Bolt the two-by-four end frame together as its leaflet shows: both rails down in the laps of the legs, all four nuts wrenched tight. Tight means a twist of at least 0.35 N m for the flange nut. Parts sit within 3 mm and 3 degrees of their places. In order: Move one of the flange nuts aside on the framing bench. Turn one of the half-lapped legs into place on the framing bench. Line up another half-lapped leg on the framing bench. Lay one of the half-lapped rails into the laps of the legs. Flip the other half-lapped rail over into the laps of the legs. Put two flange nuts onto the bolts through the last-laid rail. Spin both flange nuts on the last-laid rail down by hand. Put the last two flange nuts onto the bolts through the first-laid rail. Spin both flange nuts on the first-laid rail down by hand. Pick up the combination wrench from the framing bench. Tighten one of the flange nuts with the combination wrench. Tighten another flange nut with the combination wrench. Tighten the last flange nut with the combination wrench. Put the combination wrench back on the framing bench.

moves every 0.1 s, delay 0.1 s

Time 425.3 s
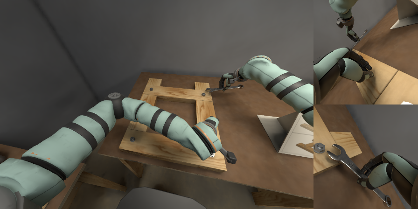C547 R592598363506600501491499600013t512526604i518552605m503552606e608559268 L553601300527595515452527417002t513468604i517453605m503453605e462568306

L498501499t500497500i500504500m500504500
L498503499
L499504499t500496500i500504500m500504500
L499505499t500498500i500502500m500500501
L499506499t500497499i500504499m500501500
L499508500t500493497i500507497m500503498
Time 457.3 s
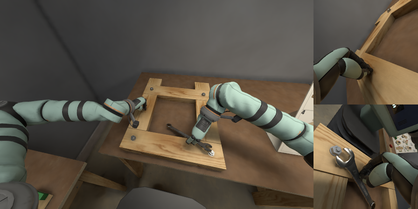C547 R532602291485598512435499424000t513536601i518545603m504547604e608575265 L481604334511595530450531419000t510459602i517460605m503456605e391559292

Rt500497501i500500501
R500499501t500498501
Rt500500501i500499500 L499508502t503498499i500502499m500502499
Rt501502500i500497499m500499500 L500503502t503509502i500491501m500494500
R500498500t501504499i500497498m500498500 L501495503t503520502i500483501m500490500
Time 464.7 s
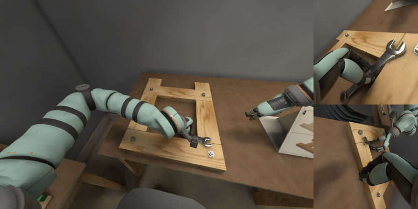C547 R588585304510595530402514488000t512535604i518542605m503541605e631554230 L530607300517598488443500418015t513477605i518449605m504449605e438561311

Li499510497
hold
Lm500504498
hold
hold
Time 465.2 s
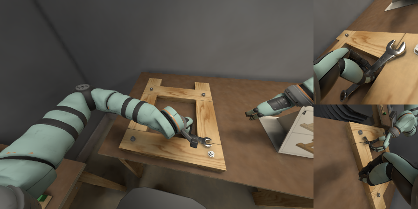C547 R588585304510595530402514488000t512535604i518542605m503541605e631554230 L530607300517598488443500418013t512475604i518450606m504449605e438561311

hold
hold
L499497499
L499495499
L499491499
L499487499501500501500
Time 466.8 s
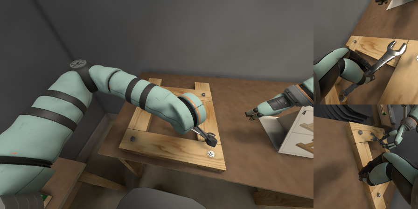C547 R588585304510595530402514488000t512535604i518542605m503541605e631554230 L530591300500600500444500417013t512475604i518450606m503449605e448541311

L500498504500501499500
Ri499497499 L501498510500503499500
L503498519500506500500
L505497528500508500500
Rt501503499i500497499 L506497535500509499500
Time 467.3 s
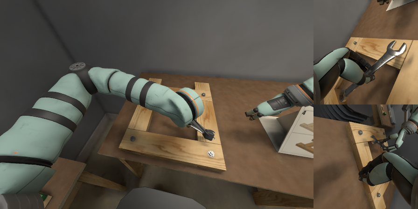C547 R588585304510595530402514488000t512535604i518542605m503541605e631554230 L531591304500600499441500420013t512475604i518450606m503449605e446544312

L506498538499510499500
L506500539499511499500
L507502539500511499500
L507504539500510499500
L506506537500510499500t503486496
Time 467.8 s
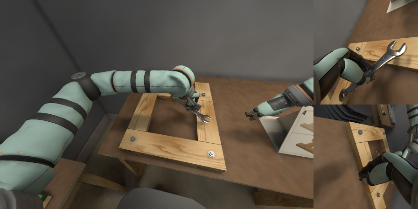C547 R588585304510595530402514488000t512535604i518542605m503541605e631554230 L536592326499600497425498434013t512475604i518450606m503449605e443551312

L505509530500508499500
L503512522501506499500
L502514512
L500514505500501499500
L499512500
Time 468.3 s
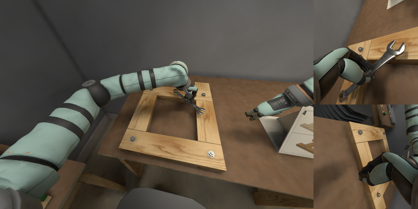C547 R588585304510595530402514488000t512535604i518542605m503541605e631554230 L539598341500600496417498444013t513475605i518450606m503449605e447558311

L499508499
L499504499
L499502499
hold
hold
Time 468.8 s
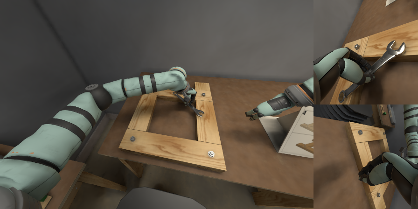C547 R588585304510595530402514488000t512535604i518542605m503541605e631554230 L539603341500600496417498445013t513475605i518450606m503449605e448561310

hold
hold
Lt500493498i500505498m500502499
Lt501500500i500501500m500501500
Lt500501500i500499500m500499500
Lt500501500i500498500m500498500
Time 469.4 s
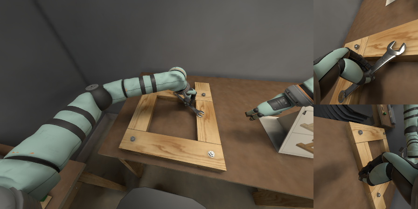C547 R588585304510595530402514488000t512535604i518542605m503541605e631554230 L539604341500600496417498445015t513477605i518449606m503449605e448561310

Lt500502500i500498500m500497500
Ri499497499 Lt500502500i500497500m500497500
L499499499t500506500i500492500m500494500
Lt500503500m500494500
hold
hold
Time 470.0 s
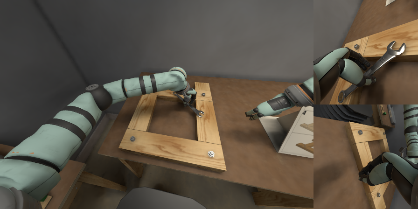C547 R588585304510595530402514488000t512535604i518542605m503541605e631554230 L539604341500600496417498445028t513482605i518441606m503441605e448561310

hold
Li500500499
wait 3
R494497502500498500500i500498499 L498495499
R489496506499497500500t500498500i500502500m500505500 L498490499
R481495513500495500500t500490501i501513502m500509500 L495484498502500498500
R473495518500493500500t500485501i501517501m499517501 L491479498505499497500
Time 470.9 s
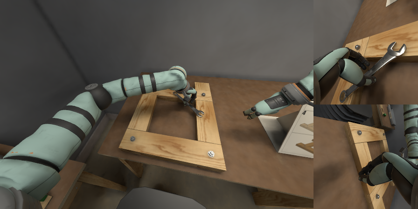C547 R586585305509595529402513485000t512534604i518543605m503541605e630555233 L539602341500600496417498445029t513482605i518440605m503440605e447560311

R465495523501491500500t500486500i500515500m500514500 L482475497508496494500
R460496527502489500500t501492500i499508499m501510500 L474472494511494491500
R457499529502489500500i499503499 L465475493513493490500
R457503529501489500500 L458480492514492490500
R458507529498489500500m500501500 L454486492511490492500
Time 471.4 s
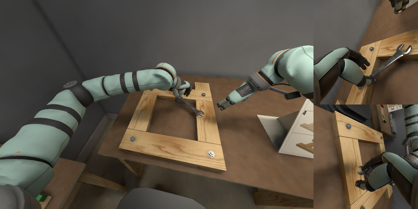C547 R570584318503595531406513470027t512519604i518559606m503558605e620559255 L530590340511599512421516440029t513482605i518440605m503440605e430557310

R458511530494490500500 L452491492507489494500
R460515530488491499500 L451497493503490497500
R463517528484491498500 L451503493499490500500
R470516522485493498500 L452509494497490501500
R478514515488495499500 L455513494497490502500
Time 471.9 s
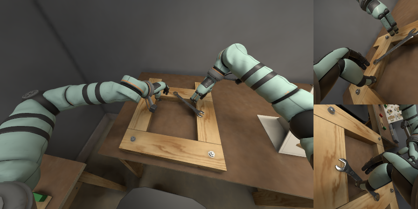C547 R546592336499599513415506448028t513519605i518560605m504560605e593558279 L502586337518594529438534429029t513482605i518440605m503440605e406559301

R488510508493497499500 L461517494498491502500
R496506502 L468520495499493501500
R500503499500500500500e491505502 L478520496499495501500
L487517497499496501500
L494512498
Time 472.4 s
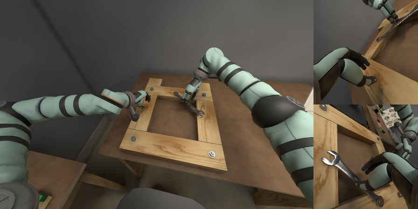C547 R539597340500600500418500443028t513519605i518560605m504560605e575557286 L482596335512595529449531420029t513482605i518440605m503440605e392560290

L498507499
hold
hold
hold
hold
hold
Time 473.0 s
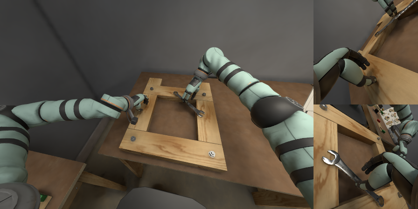C547 R539597340500600500418500443028t513519605i518560605m504560605e575557286 L480600334511595528450530419029t513482605i518440605m503440605e390561289

R502499497 L502498498
R503499497 L503498498
hold
hold
hold
R500502498
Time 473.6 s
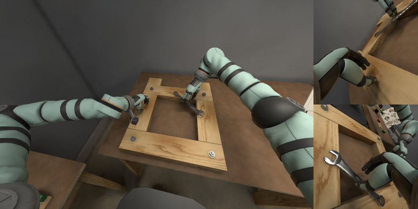C547 R540597340500600500418500443028t513519605i518560605m504560605e576557286 L481600334511595528450530419029t513482605i518440605m503440605e391562289

R501506498
R501510498500499500500
R501512498
R501509498
R500504498
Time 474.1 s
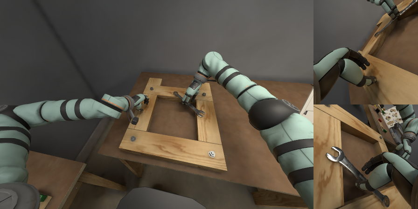C547 R540602340500600500418500443028t513519605i518560605m504560605e574560286 L481600334511595528450530419029t513482605i518440605m503440605e391562289

R500501498
hold
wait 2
Rt500506500i500495500m500495500
hold
Ri500495500m500495500
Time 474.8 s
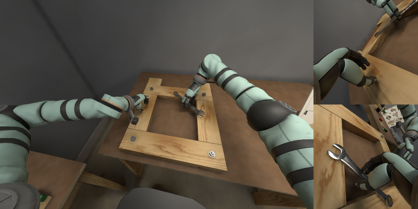C547 R540603340500600500418500443026t513520605i518559605m504559605e574560286 L481600334511595528450530419029t513482605i518440605m503440605e391562289

Rt500504500i500495500m500495500
Rt500504500i500494500m500495500
Rt500504500i500494500m500495500
Rt500504499i500497499m500500499
Rt500509497i500495498m500499499
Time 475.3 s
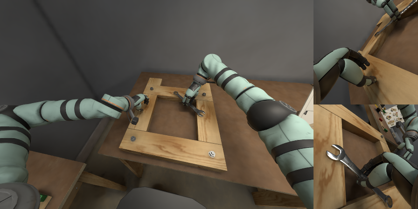C547 R540603340500600500418500443015t513525605i518553606m504553606e574560286 L481600334511595528450530419029t513482605i518440605m503440605e391562289

Rt501515495i500492497m500497498
hold
Ri499490496m500495498
Ri499490497
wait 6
R501497497
R501495497
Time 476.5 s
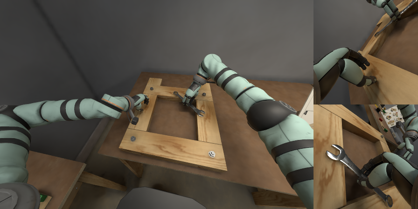C547 R540603340500600500418500443013t513526604i518552606m503552605e574560286 L481600334511595528450530419029t513482605i518440605m503440605e391562289

R500492498
R500490498
R500487498
R501484498
R501482497
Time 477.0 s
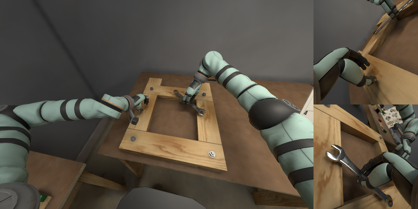C547 R540600340500600500418500443013t513526604i518552606m503552605e575559286 L481600334511595528450530419029t513482605i518440605m503440605e391562289

R501482497
R501485498
R500490498
R500494498
hold
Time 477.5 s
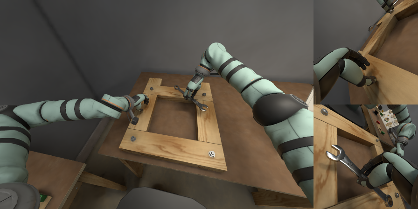C547 R540592340500600500418500443013t513526604i518552606m503552605e575555286 L481600334511595528450530419029t513482605i518440605m503440605e391562289

hold
hold
R499497494500499500500 L500499499t500494500i500503500m500505500
R498495489500498500500 L500500499
R497492483501498501500 L501501499t500494499i500504500m500505500
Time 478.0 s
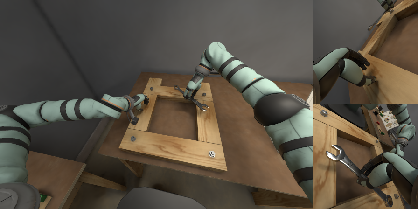C547 R539592339500600500419500442013t513526604i518552606m503552605e576555286 L481600334511595528450530419024t513479605i518441605m503442605e391562289

R495489476501497501500 L501501498t500495499i500503500m500505500
R493489467500495501500 L501501498t500496500i500503500m500505500
R491489460500494501500 Li500503500m500505500
R490493457500494502500 L500499499t500497500i500504500m500505500
R489497456500493502500 L500499499t500496500
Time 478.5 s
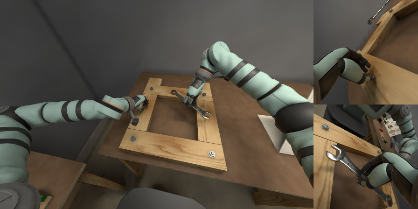C547 R535587323499600502424501435013t513526604i518552606m503552605e589558281 L481601334511595528450530419012t513473604i518446605m503450605e391563289

R489503456500493502500 Lt500496500i500504500
R489508457499493502500 Li500504500
R490511459499494502500 Li500504500
R491514463500495501500 Lt500498499i500501500m500501500
R493514471500496501500 Lt500493498i499503499m500503499
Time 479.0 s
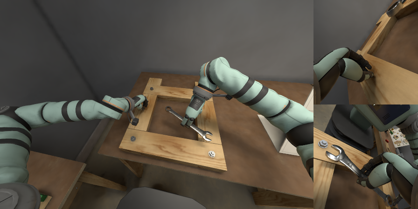C547 R529591302496600503431499427013t513526604i518552606m503552605e598565275 L481601334511595528450530419004t513469604i518451605m503453605e391563289

R495512479499496501500 Lt500499500i499500500m500501500
R497509487 Lt500496499i500503499m500501499
R498505493 Lt499503501i500500501m500498501
R499501496
R500499498
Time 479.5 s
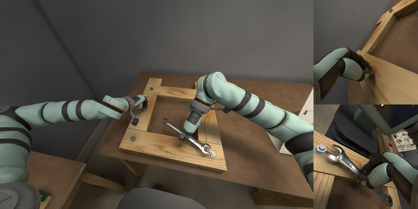C547 R527597292495600502435499424013t513526604i518552606m503552605e599572272 L481601334511595528450530419000t513466604i517453605m503454605e391563289

Rt502514496
hold
hold
Lt500501500
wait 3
R500499499 L500500499t500496501i500506500m500506500
L500503499t500496501
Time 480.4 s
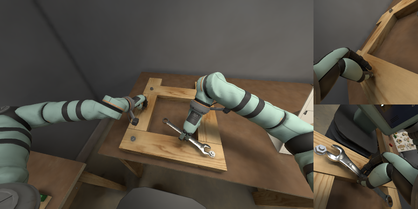C547 R527597292495600502435498424013t513526605i518552606m503552605e599572272 L481601334511595528450530419003t512468604i517453606m503453606e391563289

R500498499 L501504499t500496500i500504500m500503500
L501505498t501494498i500505499m500503499
L500506499t501494498
Lt502493497i500506497m500503498
L501504501t502492497i499507497m500504498
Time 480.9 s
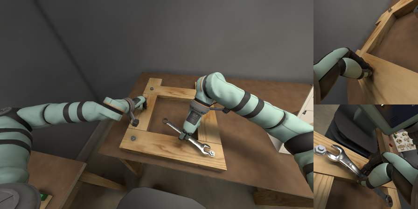C547 R527597293495600502435499424013t513526605i518552606m503552605e599572273 L481603335511595529450531419000t511463604i518457606m503457606e391564290

Lt502490497i499509497
Lt503487495i499510496m501505497
L501505500t502490496i499509496m501504497
L501506500t502495498i499505498m501503499
Lt502492496i498507497m500504498
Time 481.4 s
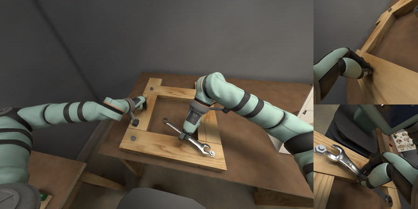C547 R527598293495600502435499424013t513526605i518552606m503552605e599572273 L481603335511595529450530419000t511461604i519458605m503458605e391564289

Lt502491496i499509497m500505498
L501506501
L500507500
L500507500t502496499i497504498m501503499
hold
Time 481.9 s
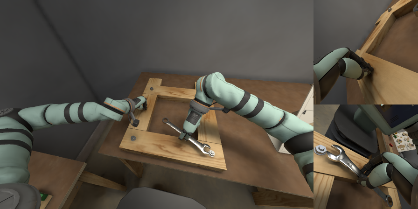C547 R527598293495600502435499424013t513526605i518552606m503552605e599572273 L481603335511595529450531419000t511459603i520460605m503458605e391565290

hold
R500499500500498500500 L500508500t503495498i499505498
R499499498500497500500 L500509500t503493498i499506498m500505498
R497498496500495500500i499489496m500496499 L500510501
R496498494500492500500 Lm501505498
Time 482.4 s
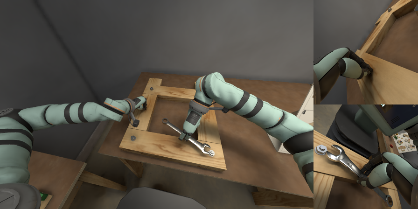C547 R526598293495600502437499422013t513526605i518552606m503552605e599572273 L481603335511595530450531419000t510459603i518460605m503457605e391565290

R495498493499490500500 L499510501t503496499i500504498m501504499
R495499492499489500500 L499511501t503497499
R495499492499490500500 L500511501t503496499i500505498
R496498494500491500500 Lt503493497i499507497m501506498
R497498496500494500500
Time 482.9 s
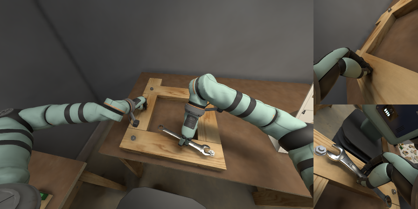C547 R524598288495600500452498412013t513526605i517552606m503552605e596571276 L481604335512595530450531419000t511458603i518459605m503457605e391565290

R498499498499497500500 Lt503494497m501505498
R499499499499498500500 Lt503493497m500506498
R500499500500499500500 Lt503492497i499508497
hold
Lm501505498
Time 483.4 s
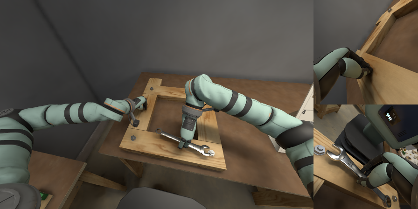C547 R523598287495600500458498409013t513526605i517552606m503552605e594570277 L481604335512595530450532419000t511458603i518460605m503457605e391565290

Lt502501501i499501500m501502500
hold
R500498501
R500499502 Lt502502501
hold
hold
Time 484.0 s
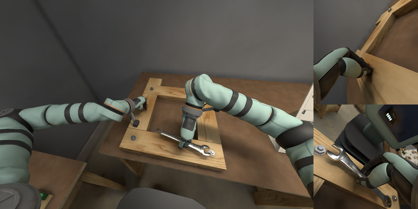C547 R523598287495600500458498409013t513526605i517552606m503552605e594570277 L481604335512595530450532419000t511458603i518459605m503457605e391565290

hold
R500501500501500501500
R500504500502500502500
R500505500502499502500
R501505500
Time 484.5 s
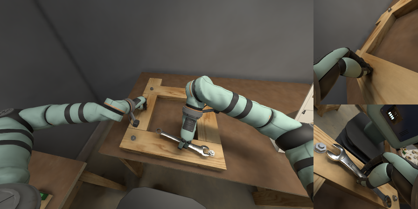C547 R523599287493600502458499409013t513526605i517552606m503552605e594572277 L481604335511595530450532419000t511458603i518459605m503457605e391565290

R503504499501500501500
R505503499
R506501500
R507500500
R508500499
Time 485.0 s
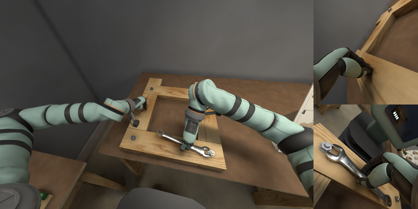C547 R525601287492600503459500409013t513526605i517552605m503552605e596574275 L481604335512595530450532419000t511458603i518459605m503457605e391565290

R508500499
R507499500
R506499500
R505499500
R503499500
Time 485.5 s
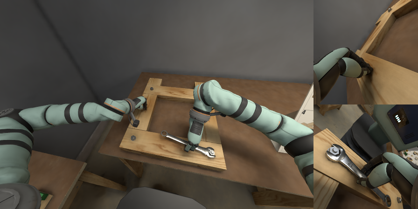C547 R529602286492600503459499409013t513526605i517551605m503552605e600574272 L481604335512595530450532419000t511458603i518459605m503457605e391565290

hold
R501499500
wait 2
R502499502500502500500
R503499504500506500500e502504496
R505499507499511499500e505506494
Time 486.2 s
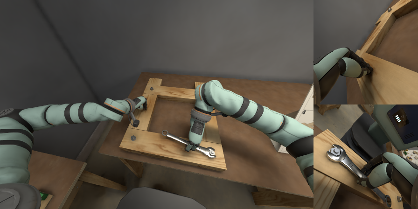C547 R530602286492600503457500410013t512526605i517552605m503552605e601574272 L481604335512595530450532419000t511458603i518459605m503457605e391565290

R506500509499515499500e508504493
R507500510500517500500e510504491
R509499510500517500500
R509499510500518500500
R509500509500518500500
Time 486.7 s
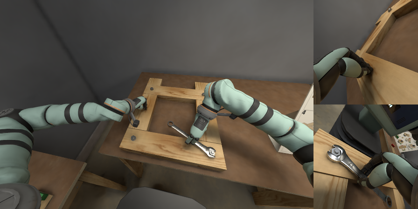C547 R533602291494600505432499426013t512526605i517552605m503552605e605576268 L481604335512595530450532419000t511458603i518459605m503457605e391565290

R511499508500518499500
R511499508499518499500
R510500507499518500500
R510500505500516500500
R508499504500512500500
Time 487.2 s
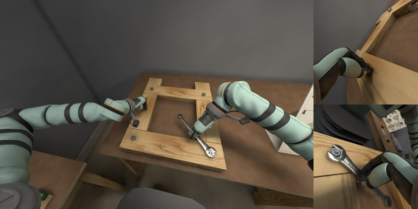C547 R538602296496600506412499453013t512526605i517552605m503552605e610577261 L481604335512595530450531419000t511458603i518459605m503457605e391565290

R506499503500508500500
R503499501500504500500
hold
Rt504515495i500490496
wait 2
R502499500500503500500
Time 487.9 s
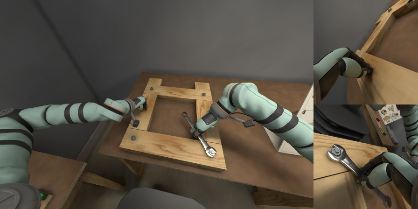C547 R540602297497600507407499463013t512526605i517552605m503552605e613577258 L481604335512595530450531419000t511458603i518459605m503457605e391565290

R504499501500506500500
R507499502500510500500
R510499503500514500500e508504487
R511499503499516500500
R511499502499516500500
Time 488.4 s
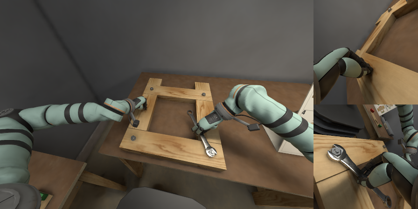C547 R544602298498600507402499480013t512526605i517552605m503552605e616578255 L481604335512595530450531419000t511458603i518459605m503457605e391565290

R508500501500513500500
R505499500500508500500
R503499500500504500500
hold
hold
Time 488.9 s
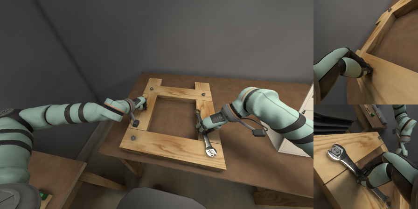C547 R547602299499600508400499497013t513526605i517552605m503552605e619578250 L481604335511595530450531419000t511458603i518459605m503457605e391565290

hold
R498499500499499500500
R498499500499498500500
R498499499500498500500
R498499500
R498499502500499500500
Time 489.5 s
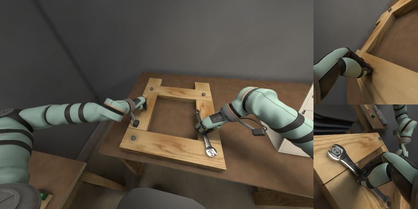C547 R546602299499600507400499495013t513526605i517552605m503552605e619578250 L481604335511595530450531419000t511458603i518459605m503457605e391565290

R498499504
R497499507
R496498511
R496498513
R495497513
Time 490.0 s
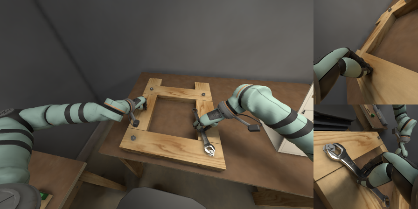C547 R545602302499600507400499494013t513526605i518552605m503552605e617578253 L481604335511595530450531419000t511458603i518459605m503457605e391565290

R496493509
R498489506
R499492503
hold
hold
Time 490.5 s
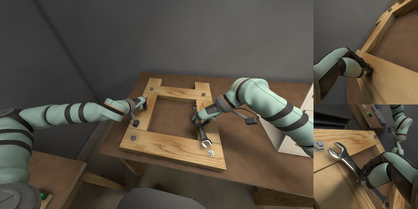C547 R544599306499600507400499494013t514526605i518552605m503552605e615576257 L481604335511595530450531419000t511458603i518459605m503457605e391565290

hold
hold
R500499504500499500500
R499499508500497500500
R498499514500493499500
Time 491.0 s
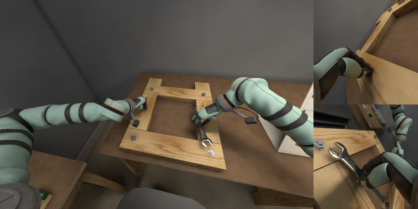C547 R544599307498600507400499493013t514526605i518552605m503552605e614576257 L481604335511595530450531419000t511458603i518459605m503457605e391565290

R497499520500491499500t501514495i499490497m501495498
R496499526500488500500
R496499531500486500500
R496500532500486499500
R495499532500486499500
